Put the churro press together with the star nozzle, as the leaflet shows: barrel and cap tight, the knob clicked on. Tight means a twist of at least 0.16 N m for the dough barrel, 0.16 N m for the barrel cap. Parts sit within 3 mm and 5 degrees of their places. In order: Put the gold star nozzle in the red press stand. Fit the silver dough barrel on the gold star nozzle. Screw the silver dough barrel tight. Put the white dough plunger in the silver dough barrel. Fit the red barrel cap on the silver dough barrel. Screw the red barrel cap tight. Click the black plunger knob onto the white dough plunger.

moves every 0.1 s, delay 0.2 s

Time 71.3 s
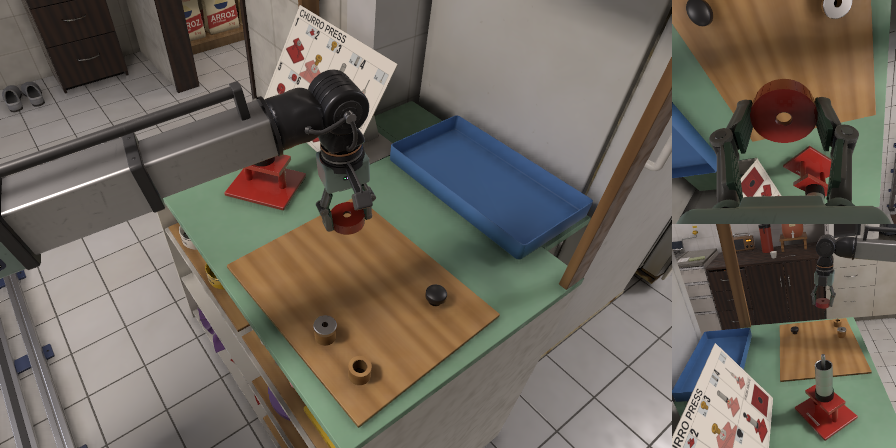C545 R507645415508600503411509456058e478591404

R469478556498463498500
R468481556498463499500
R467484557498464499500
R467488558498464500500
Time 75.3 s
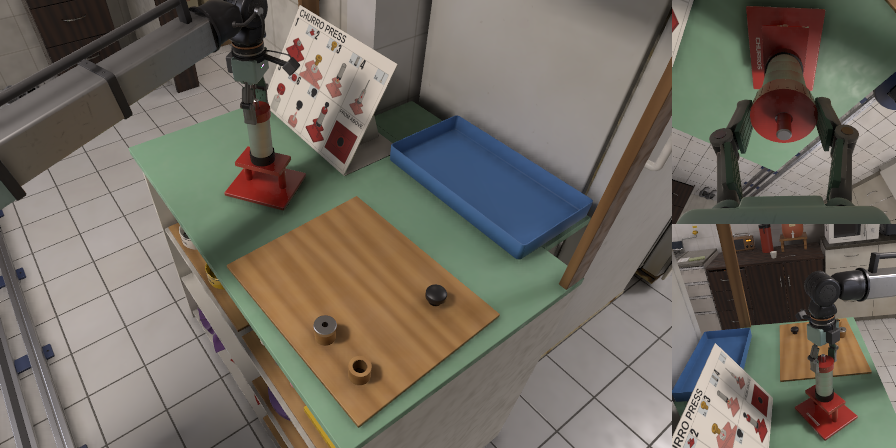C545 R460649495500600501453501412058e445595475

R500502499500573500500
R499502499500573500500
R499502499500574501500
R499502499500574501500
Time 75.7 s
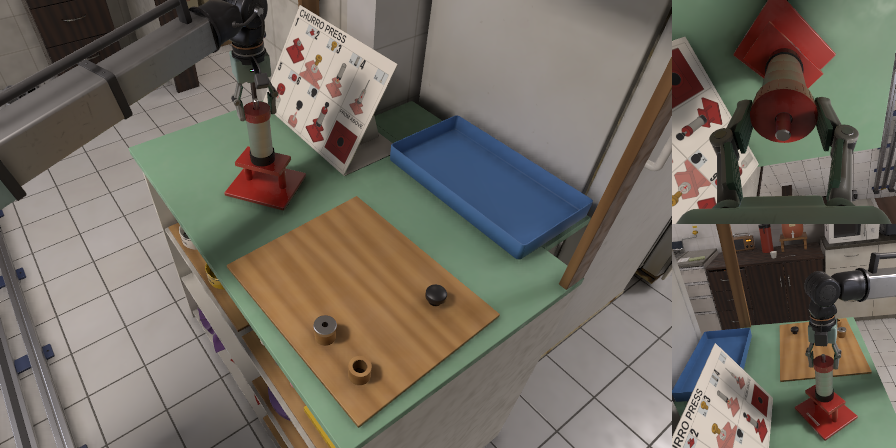C545 R460649495500600500404501471058e445595475

R499502499500574501500
R499502499500574501500
R499502499500574501500
R499502499500573501500
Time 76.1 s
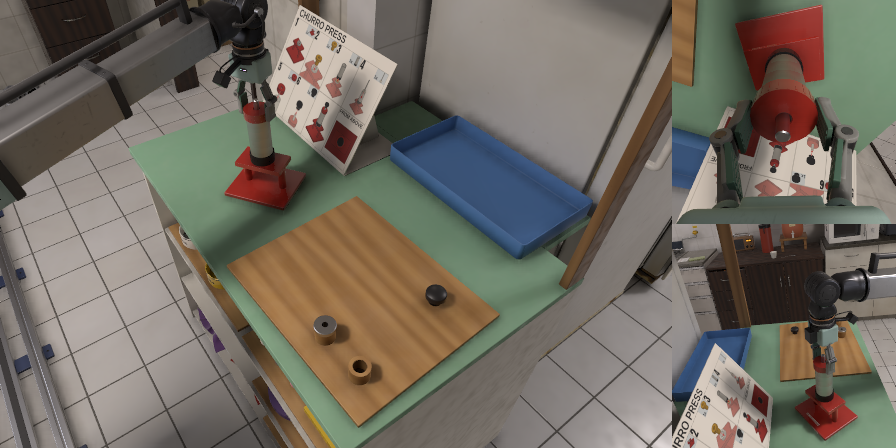C545 R460649495500600500424500565058e445595475

R499502499500573500500
R499502500500574500500
R499502500500574500500
R499502500501574501500
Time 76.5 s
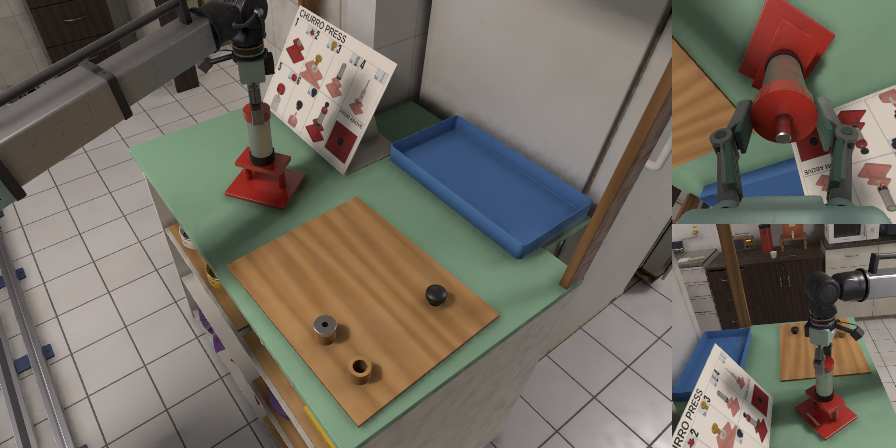C545 R460649495501600500503500600058e445595475

R499502500501573501500
R499502500501574501500
R499502499501574501500
R499502499501574500500
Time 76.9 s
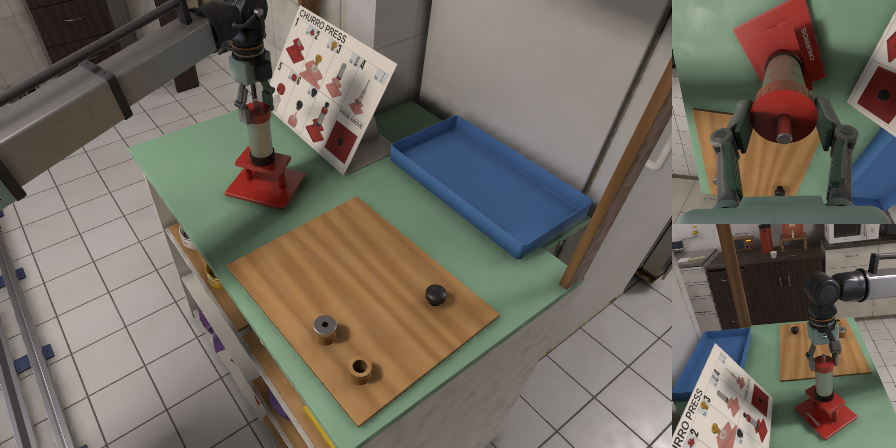C545 R460649495500600500572500569058e445595475

R499502499500573500500
R499502500500569500500
R499502500500549500500
R499502500500526500500
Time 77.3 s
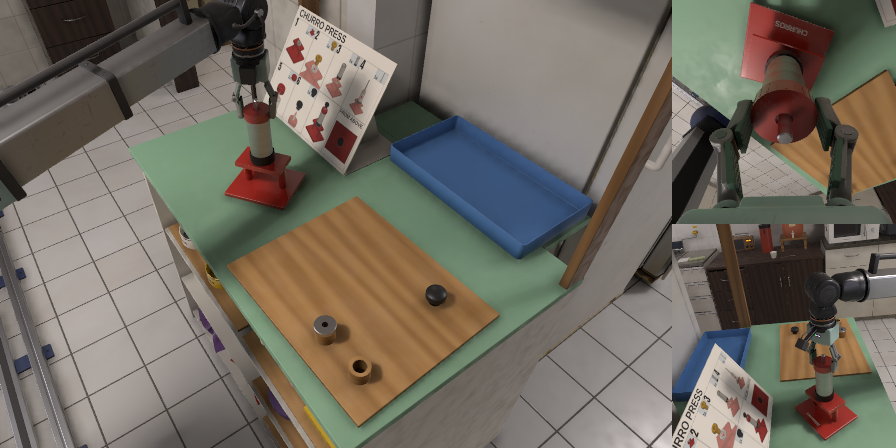C545 R460650495500600501597500478058e445596475

hold
hold
hold
R499502499500500500515
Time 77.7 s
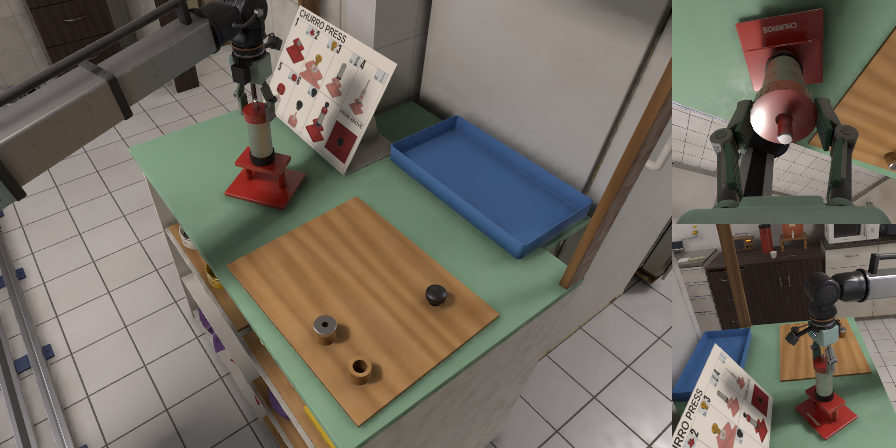C545 R460650495501600500590500456058e445596475

hold
hold
hold
R500499500500496500500
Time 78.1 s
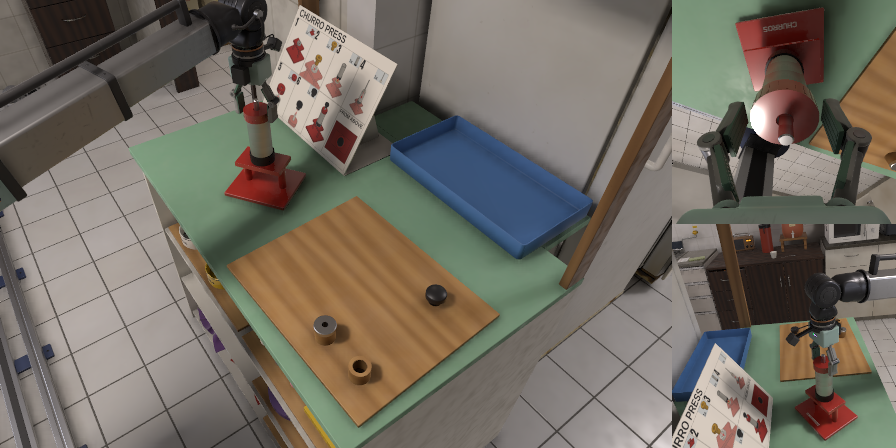C545 R460650495500600500590500456073e445596475

R500499501500476500500
R500500501500453500500
R500500500500437500500
R500500500500432500500
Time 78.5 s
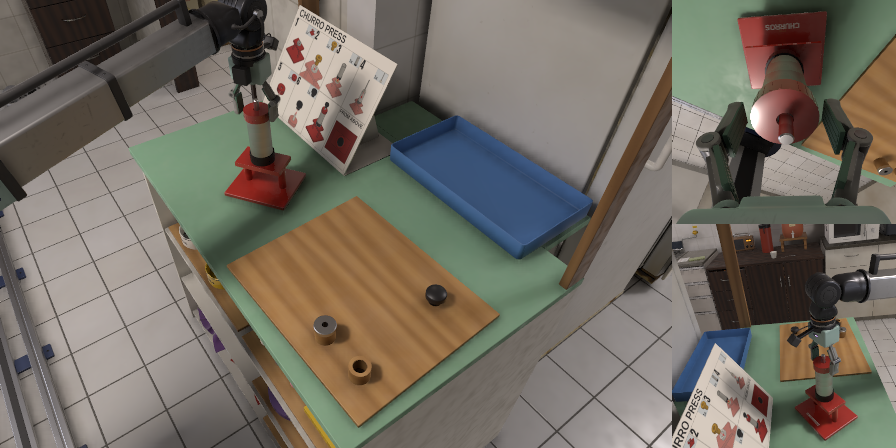C545 R460650495500600500598500480073e445596475

R501500500500430500500
R501500500500430500500
R500500500500430499500
R500500500500430499500
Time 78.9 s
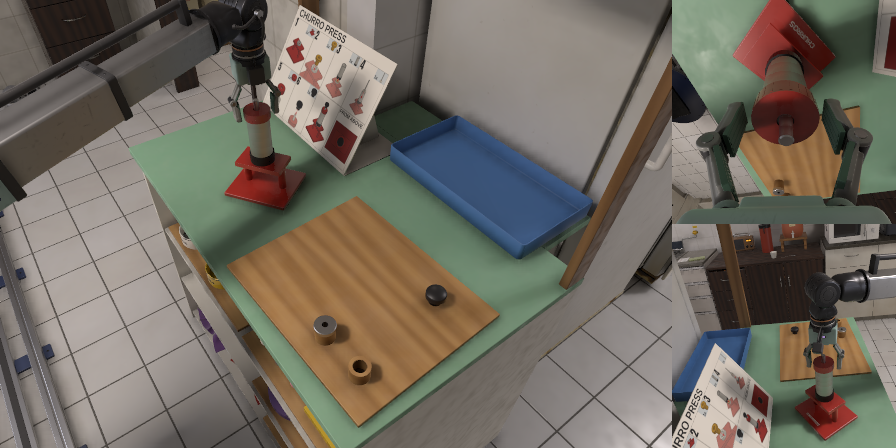C545 R460650495500600501580500560073e445596475

R500500500500430499500
R500500500499430500500
R500500500499430500500
R500500500500429500500
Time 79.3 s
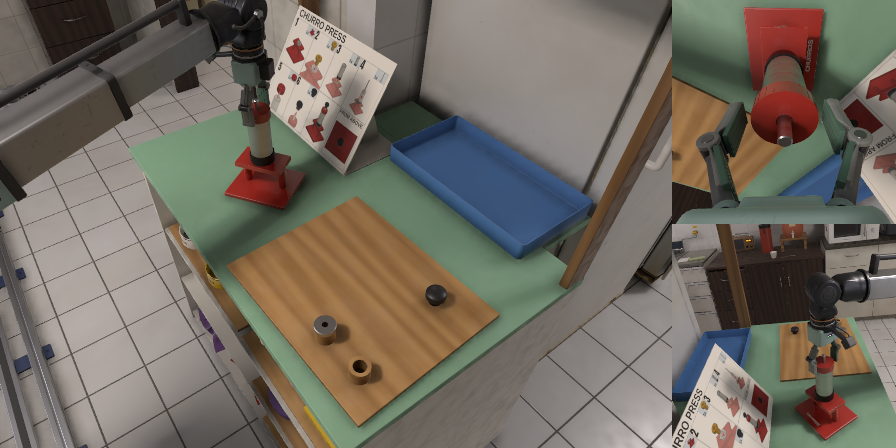C545 R460650495500600501508499600073e445596475

R500500500500429500500
R500500500500430499500
R500500500500430499500
R500500500500430499500
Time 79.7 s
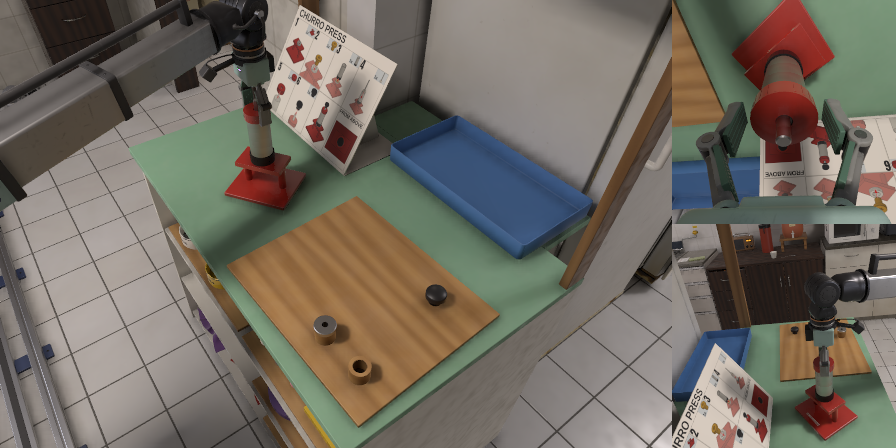C545 R460650495500600501429500571073e445596475

R500500500500430500500
R500500500499430500500
R500500501499430500500
R500500501500432499500
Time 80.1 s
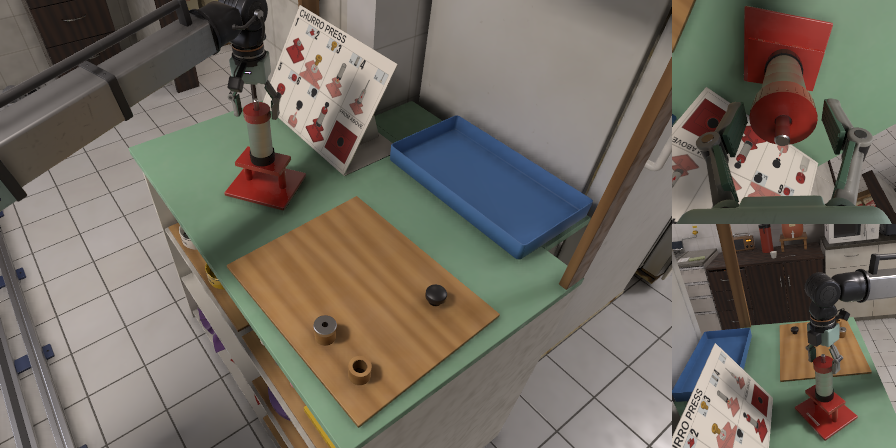C545 R460650495500600501400500504073e445596475

R500500500500443500500
R500500499500457500471
R500500500500475500500
hold
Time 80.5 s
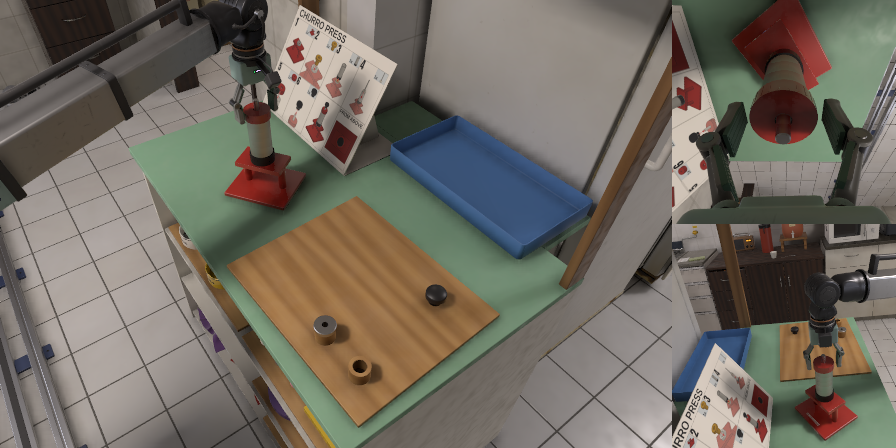C545 R460650495500600500430500429073e445596475

R500500500
hold
R500500500500500500500
R500500500500503500500
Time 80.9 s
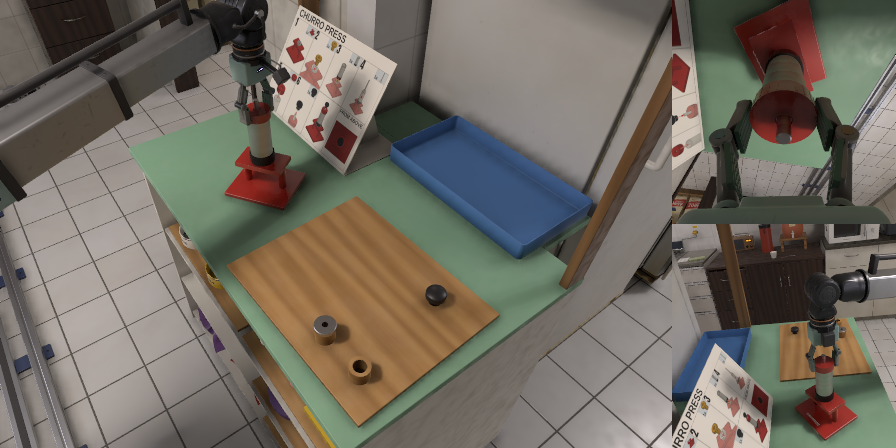C545 R460650495500600500437500422058e445596475

R500500500500522500500
R500501500500544500500
R500501500500560500500
R500501500500565500500
R500501500500567500500
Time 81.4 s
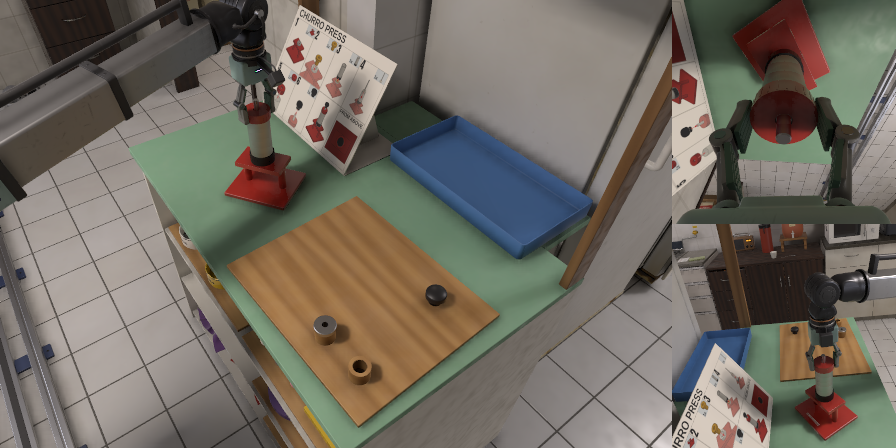C545 R460650495500600500416500446058e445596475

R500501500500567500500
R500501500500567500500
R500501500501567500500
R500501500501567501500
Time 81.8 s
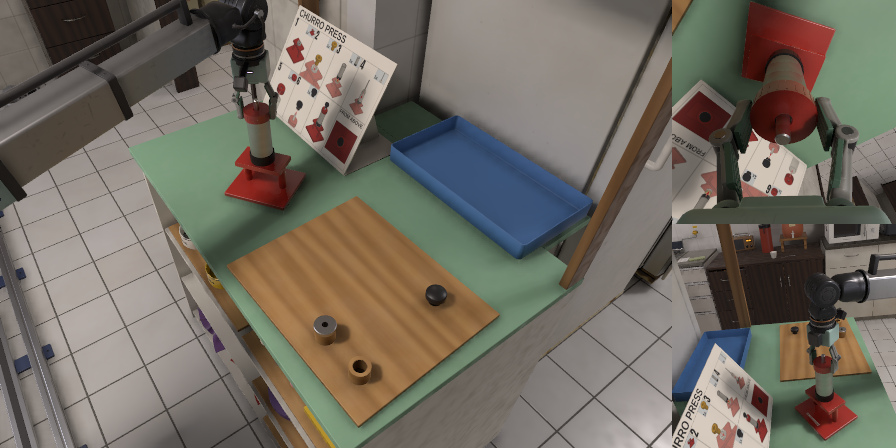C545 R460650495501600500403500524058e445596476

R500501500501567501500
R499501500501567501500
R499501500501567501500
R499501500501566501500
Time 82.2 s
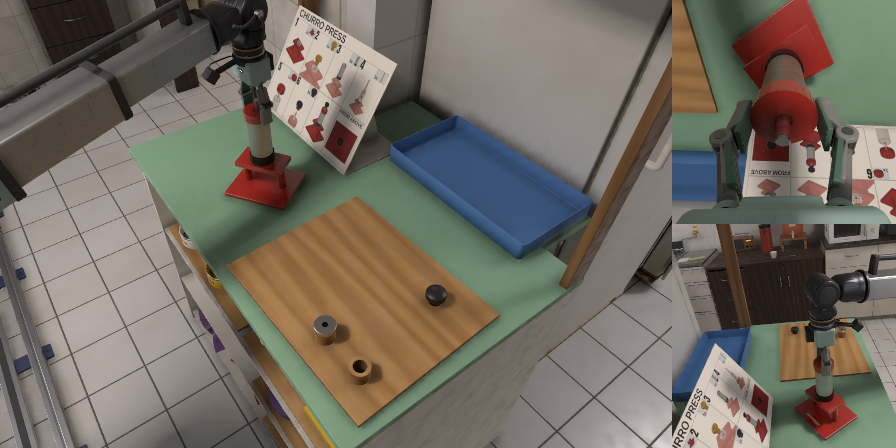C545 R460650495501600500451500587058e445596476

R499501500501566501500
R499501500501567501500
R499501500501567500500
R499501500501567500500
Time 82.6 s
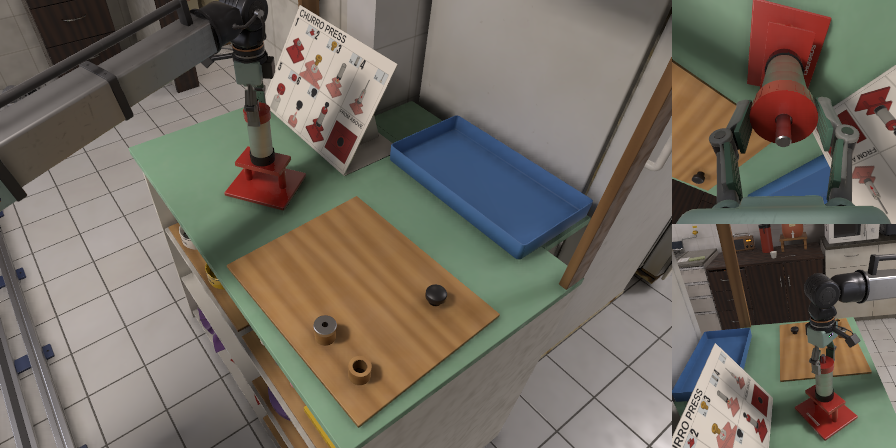C545 R460650495500600500520500598058e445596476

R499501500501567500500
R500501500501567500500
R500501500501567500500
R500501500501566500500
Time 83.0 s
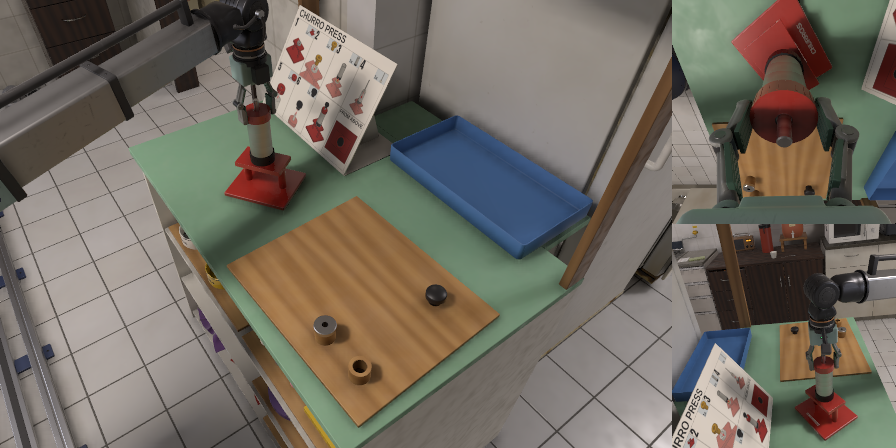C545 R460650495500600500590500543058e445596476

R500501500500563500500
R500500500500544500500
R500500501500523500500
hold
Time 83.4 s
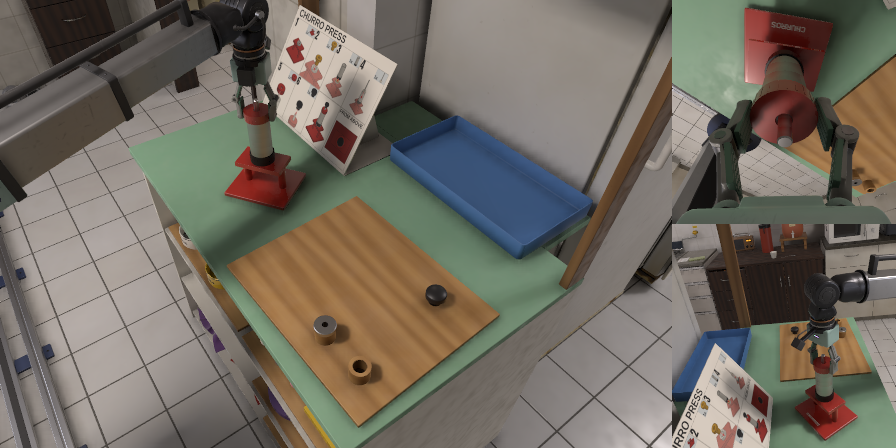C545 R460650495500600500594500467058e445596475

hold
R500500500
R500500500500500500515
hold
hold
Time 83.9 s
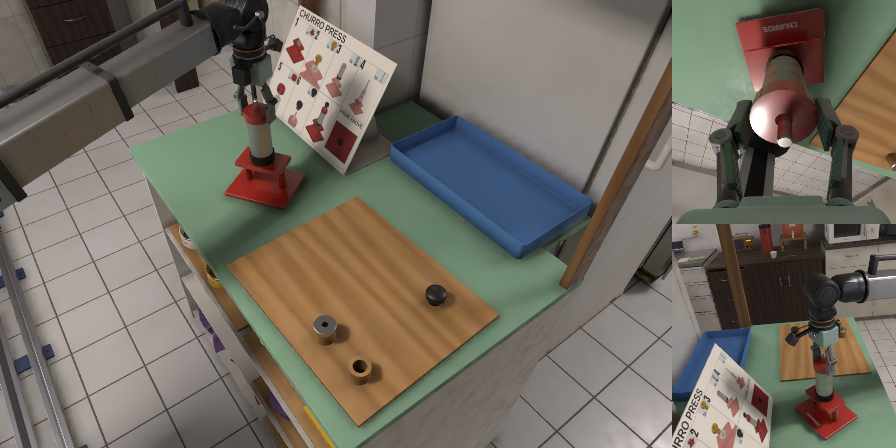C545 R460650495500600500590500456058e445596475

hold
R500500500500496499500
R500500500500476499500
R500500500500453500500
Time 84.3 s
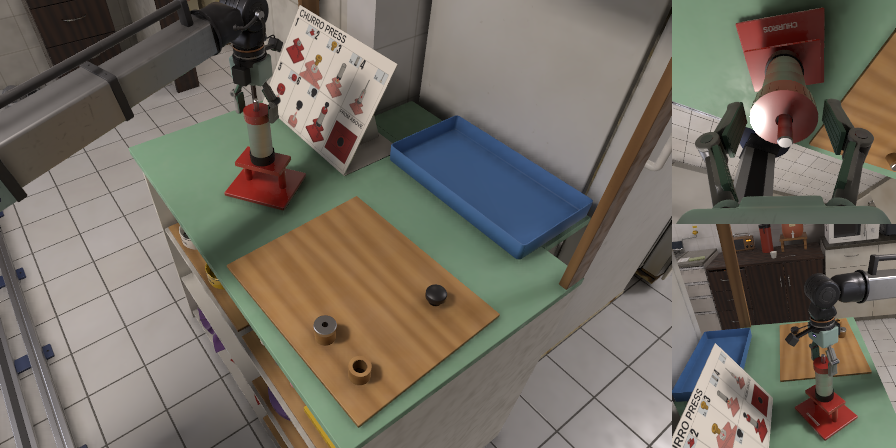C545 R460650495500600500590500456074e445596475

R500500500500437500500
R500500500500431500500
R500500500500430500500
R500500500500430500500
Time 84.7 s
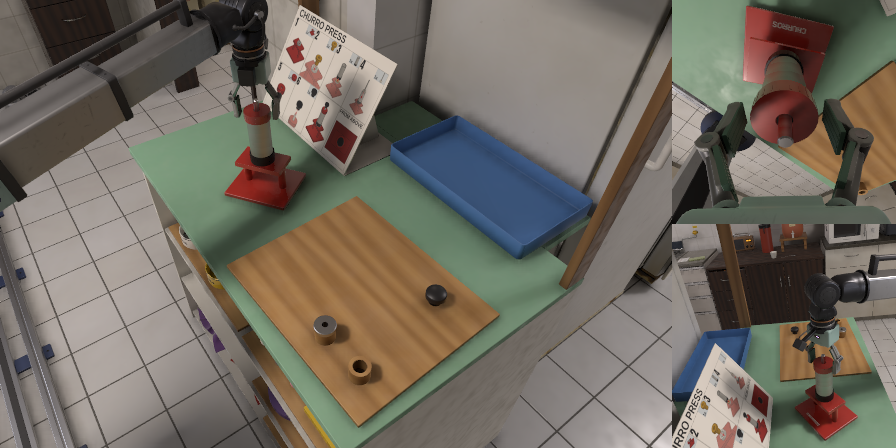C545 R460650495500600500600500500073e445596475

R500500500500430499500
R500500500500430499500
R500500500500430499500
R500500500499430500500
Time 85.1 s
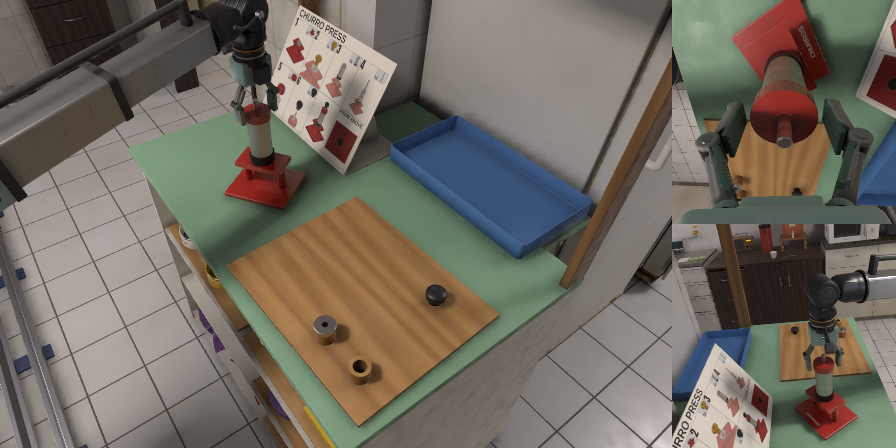C545 R460651495500600501557499582073e445596475

R500500500499430500500
R500500500500430500500
R500500500500429500500
R500500500500429500500
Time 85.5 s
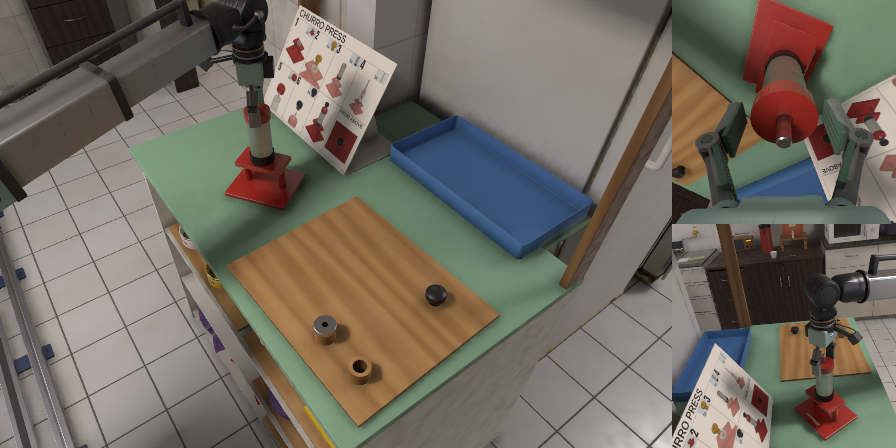C545 R460650495500600500486500599073e445596475

R500500500500430499500
R500500500500430499500
R500500500500430499500
R500500500500430500500
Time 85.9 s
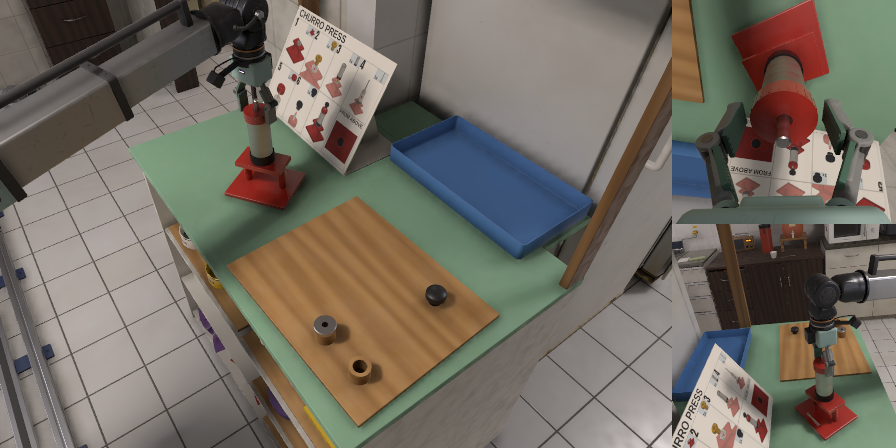C545 R460651495500600501411500545073e445596475

R500500500499430500500
R500500500500432500500
R500500500500443499500
R500500500500457499471
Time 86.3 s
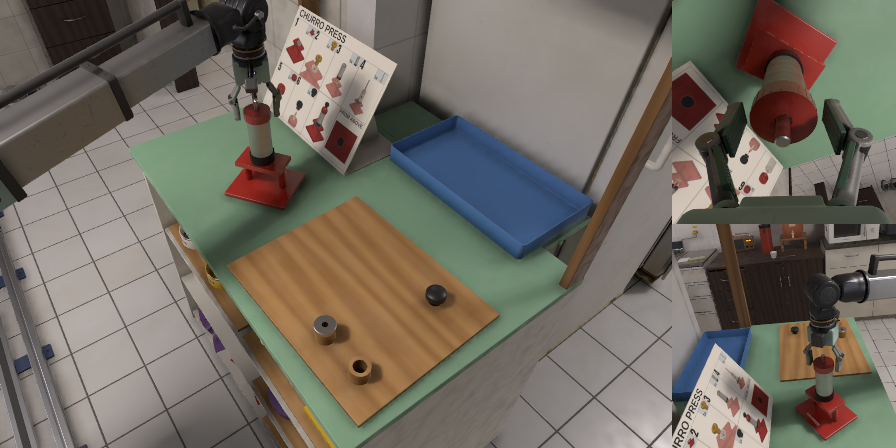C545 R460650495500600501404500472073e445596475

R500500500500475499500
hold
R500500500500497500500
R500501500500503500500
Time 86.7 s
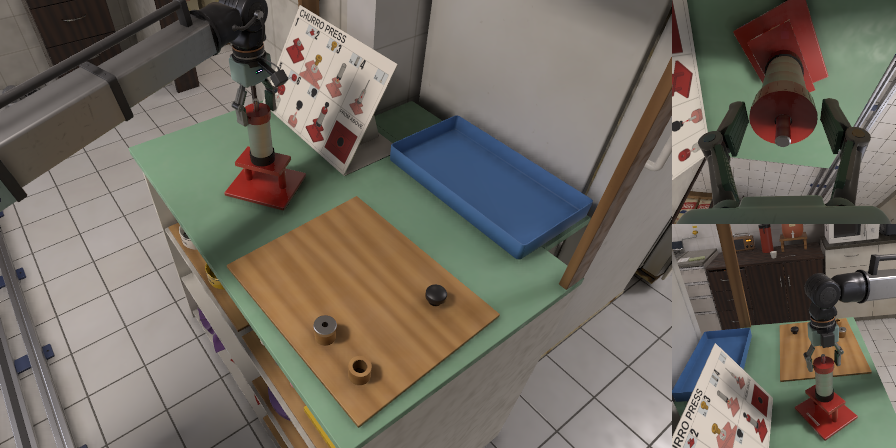C545 R460650495501600501435501424063e445596475

R500501500500523501500
R500501500500544501500
R500501500500560501500
R500501500500565501500
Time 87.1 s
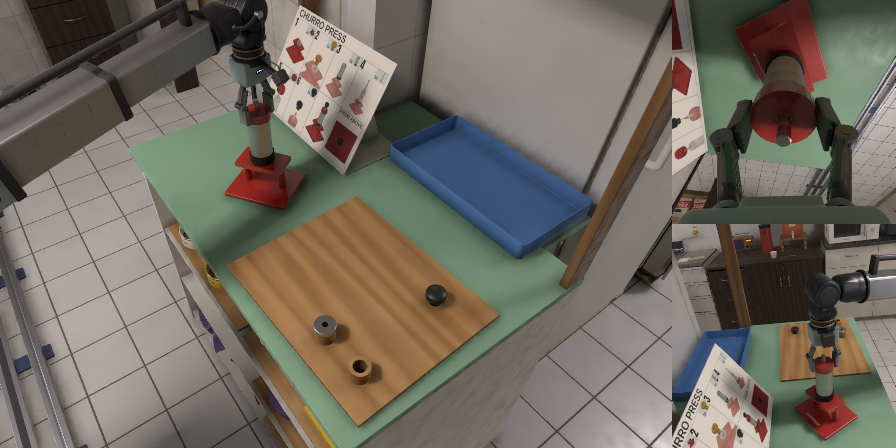C545 R460650495500600501427501432058e445596475

R500501500500567501500
R500501500500567501500
R500501500500567501500
R500501500500567501500
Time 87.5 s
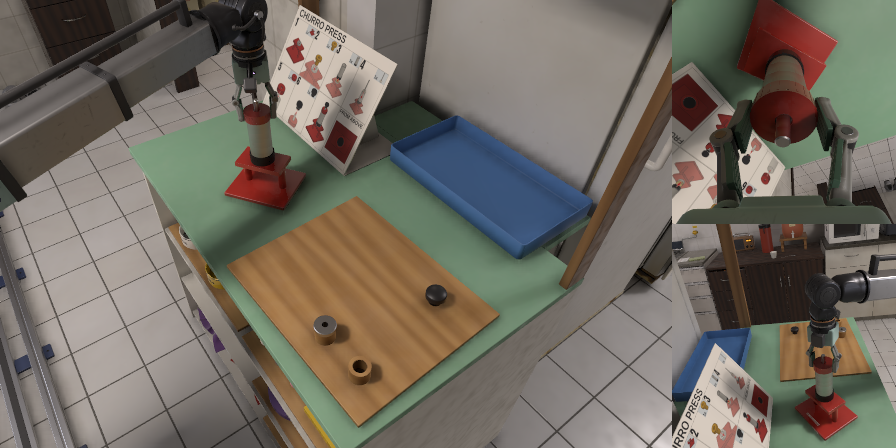C545 R460651495501600501400501494058e445596475

R500501500501567501500
R500501500501566501500
R500501500501566501500
R500501500501567501500
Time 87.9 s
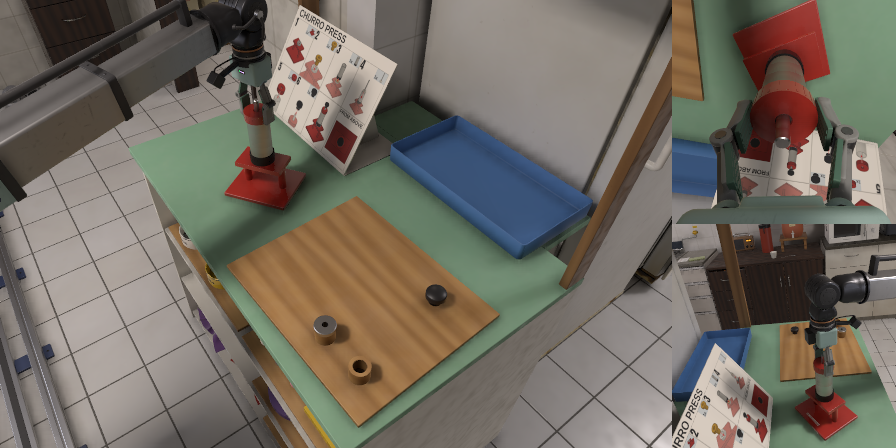C545 R460651495501600500435501576058e445596476

R500501500501567500500
R500501500501567500500
R500501500501567500500
R500501500501567500500
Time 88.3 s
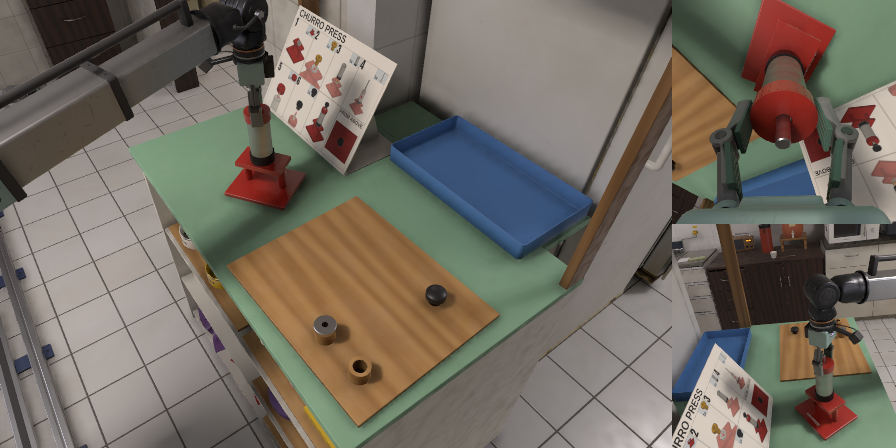C545 R460651495500600499510500600058e445597476

R500501500501567500500
R500501500501567500500
R500501500501567499500
R500501500501566499500
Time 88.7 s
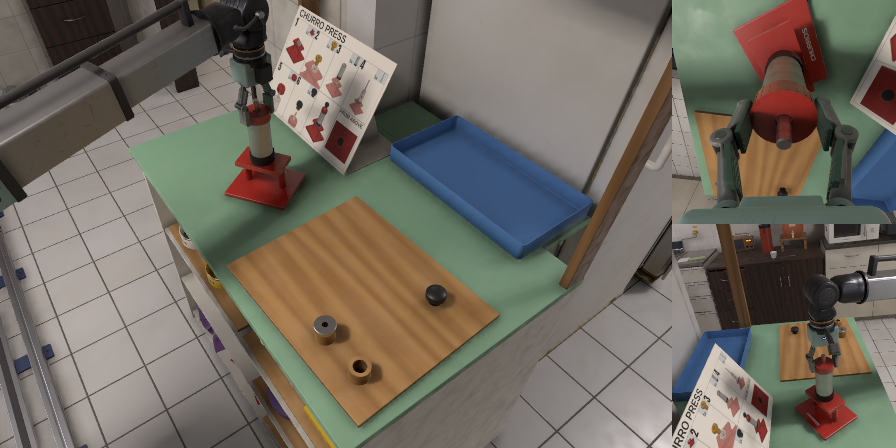C545 R460651495500600500579500561058e445597476

R500501500500566500500
R500501500500563500500
R500501500500544500500
R500501500500523500500
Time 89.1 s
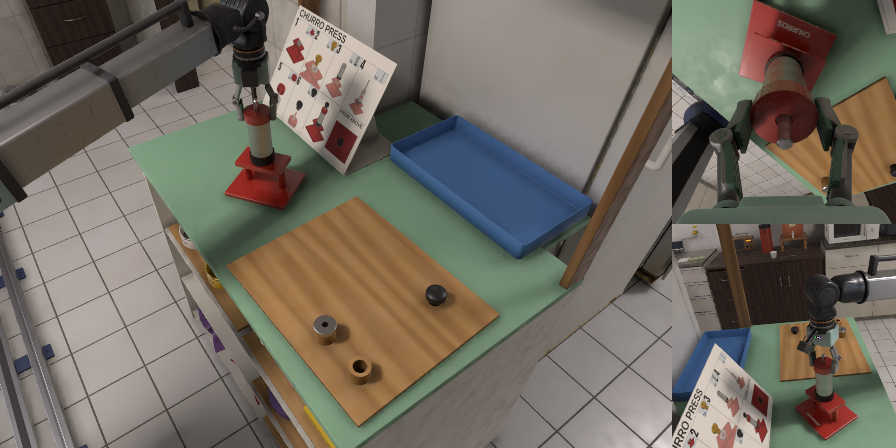C545 R460651495500600501599500485058e445597475

hold
hold
hold
R500500500500500500515
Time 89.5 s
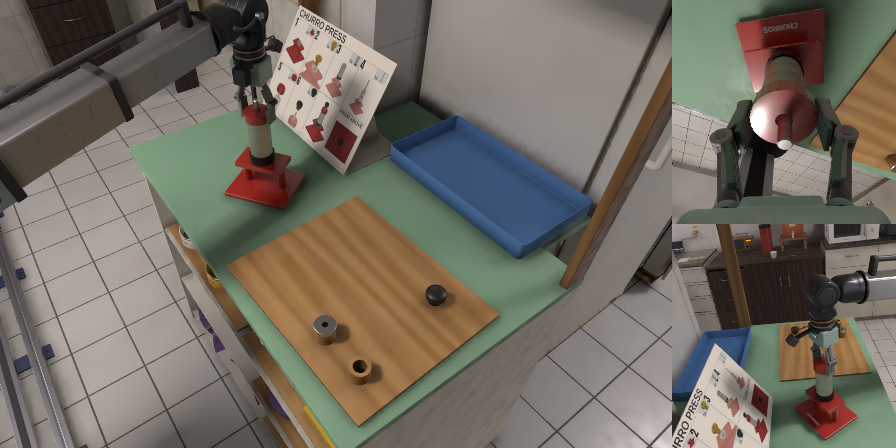C545 R460651495500600501590500456058e445597475

hold
hold
hold
R500500500500496500500
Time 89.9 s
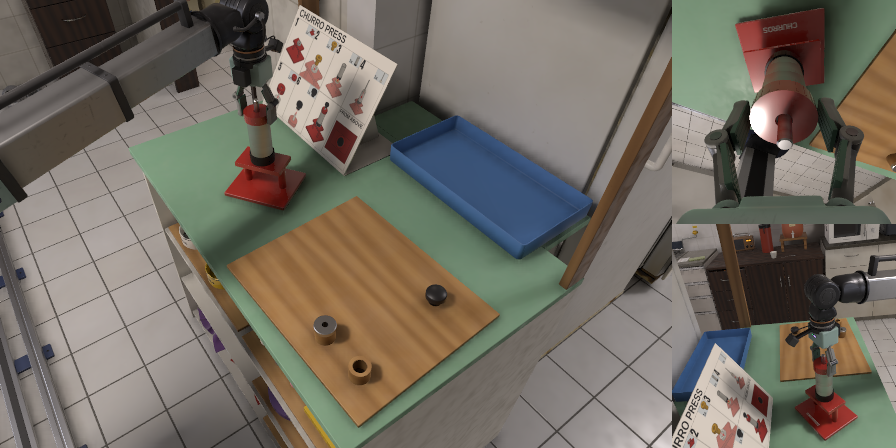C545 R460651495500600501590500456073e445597475

R500500500500477500500
R500500500500455499500
R500500500500440499500
R500500500500435499500
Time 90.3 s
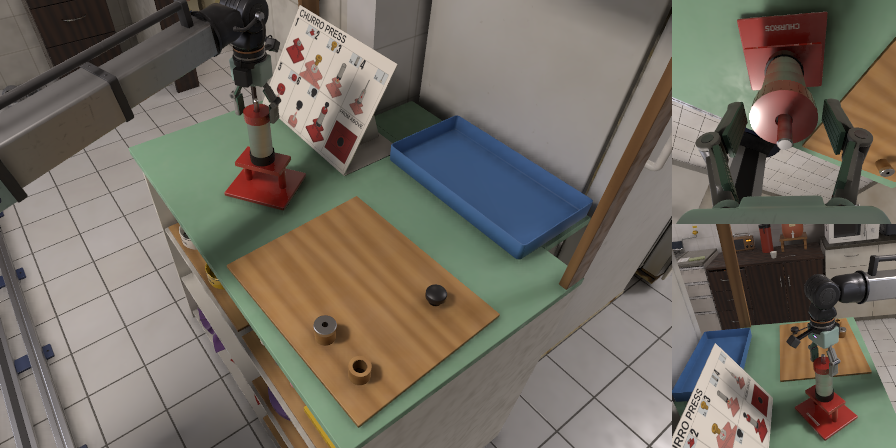C545 R460651495500600501598500479073e445597475

R500500500500433500500
R500500500499433500500
R500500500499433500500
R500500500500433500500
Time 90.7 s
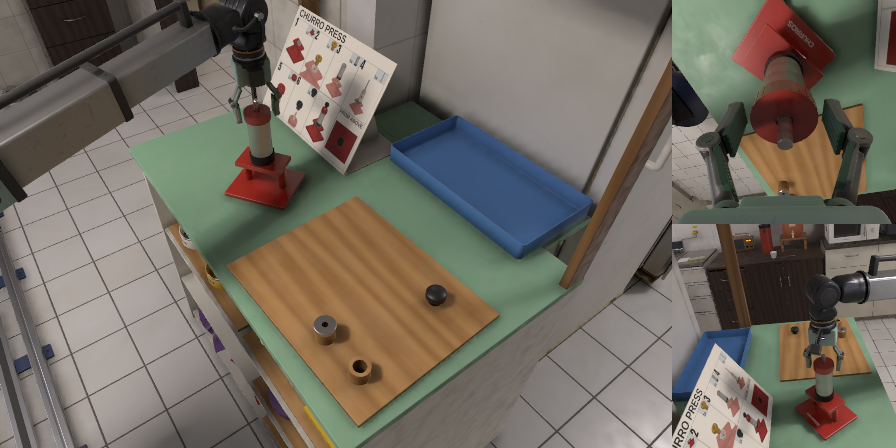C545 R460651495500600501588499547073e445597475

R500500500500433500500
R500500500500433500500
R500500500500433499500
R500500500500433499500
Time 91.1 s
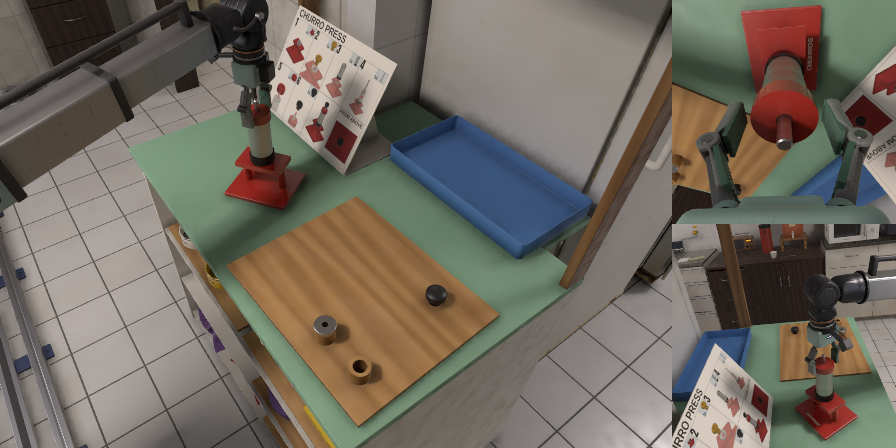C545 R460651495500600500516500599073e445597475

R500500500500433500500
R500500500500433500500
R500500500500433500500
R500500500500433499500
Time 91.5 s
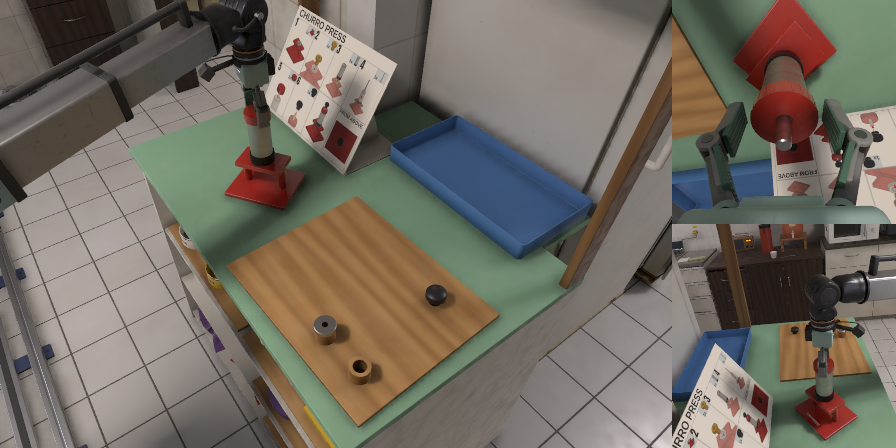C545 R460651495500600501439500579073e445597475

R500500500500433499500
R500500500500433499500
R500500500499433500500
R500500500499433500500
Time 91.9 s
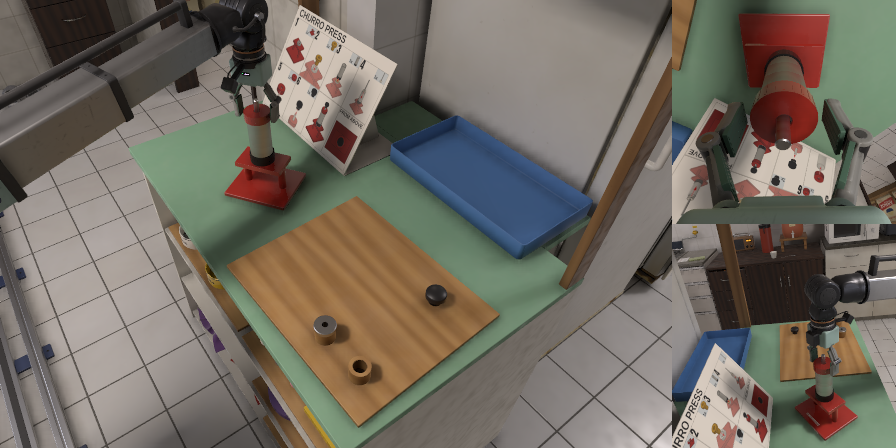C545 R460651495500600501402500520073e445597475

R500500501500433500500
R500500500500436499500
R500500500500446499500
R500500500500459499471
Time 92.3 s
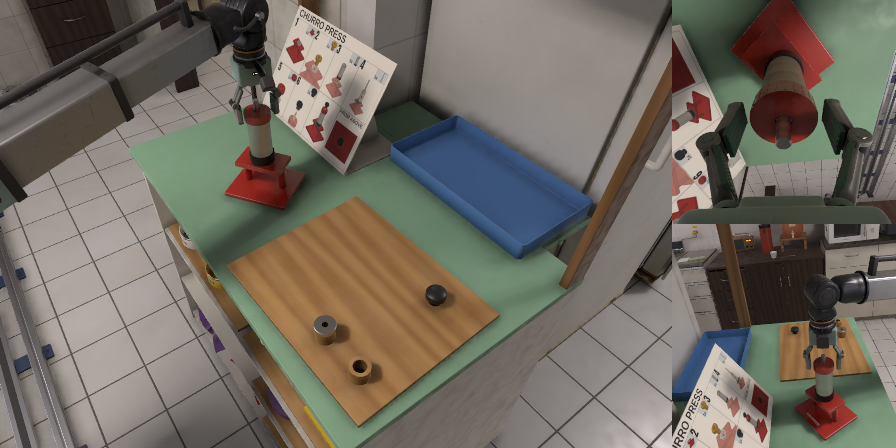C545 R460651495500600501425500434073e445597475

R500500500500476500500
hold
R500500500
hold
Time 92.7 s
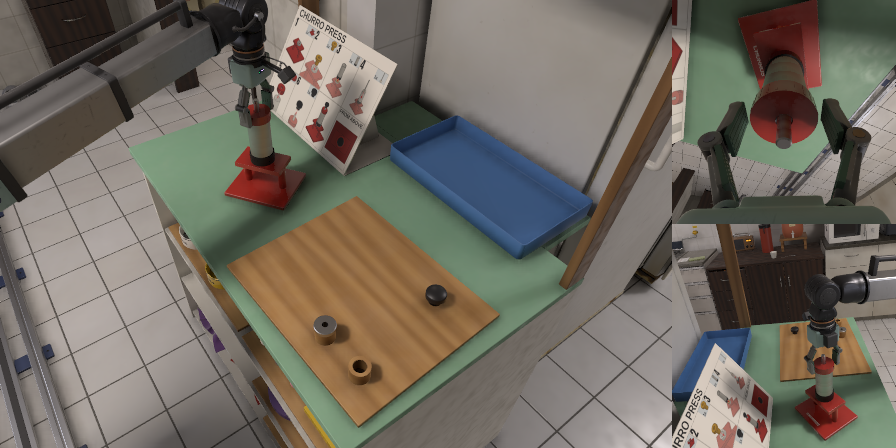C545 R460651495500600501454501411058e445597475

hold
R500500500500504500500
R500501500500524500500
R500501500500547500500
R500501500500564500500
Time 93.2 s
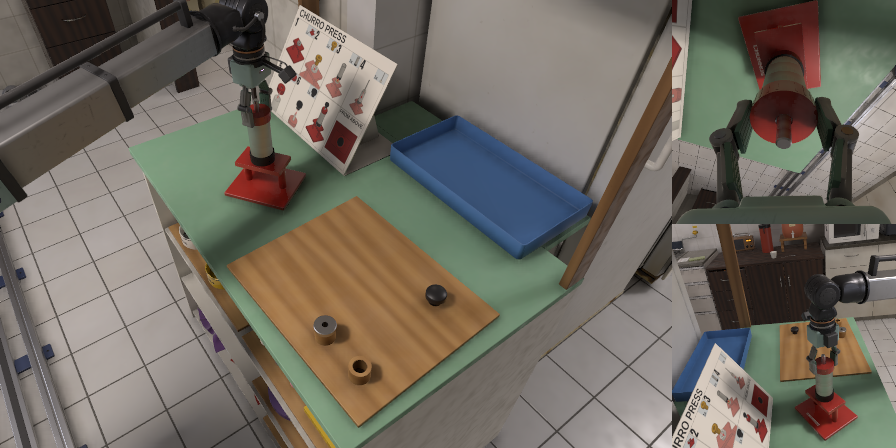C545 R460651495500600501451501413058e445597475

R500501500500569501500
R500501500500571501500
R500501500501571501500
R500501500501571501500
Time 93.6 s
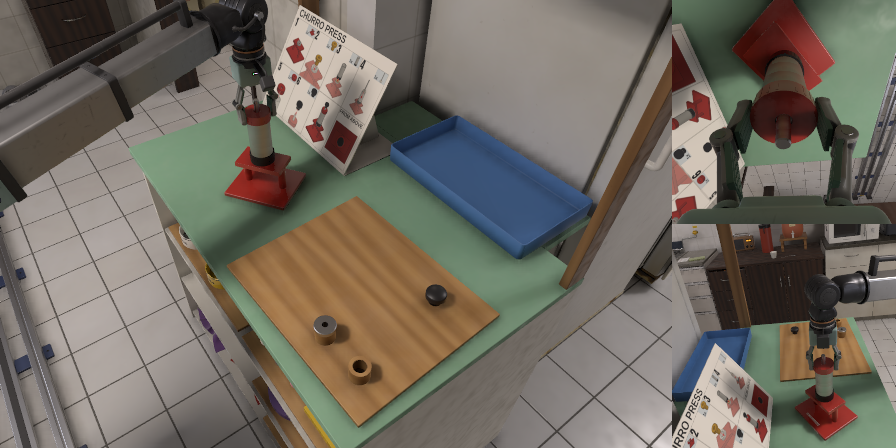C545 R460651495501600500409501459058e445597475

R500501500501571501500
R500501500500571501500
R500501500500571501500
R500501500501571501500
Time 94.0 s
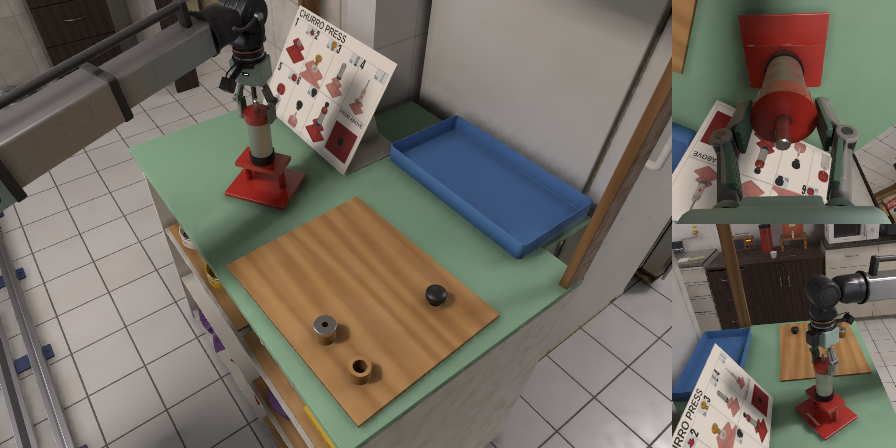C545 R460651495501600501415501552058e445597475

R500501500501571501500
R500501500501571501500
R500501500501571501500
R500501500501571500500
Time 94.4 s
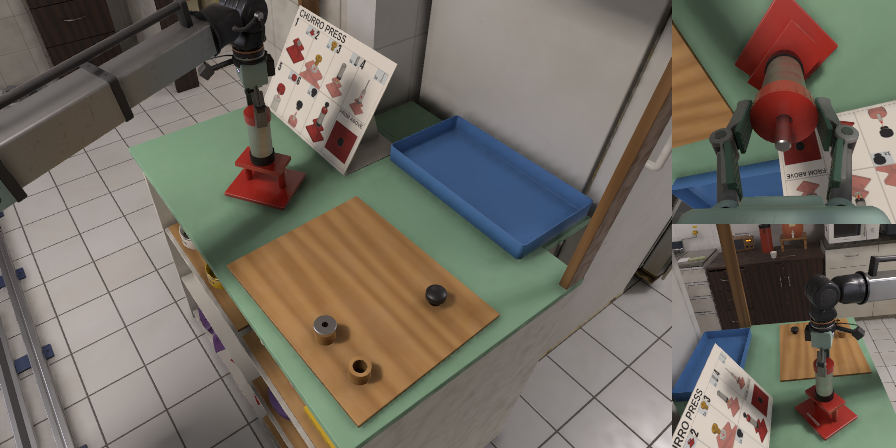C545 R460651495500600500484500599058e445597476

R500501500501572500500
R500501500501572500500
R500501500501570500500
R500501500500563499500
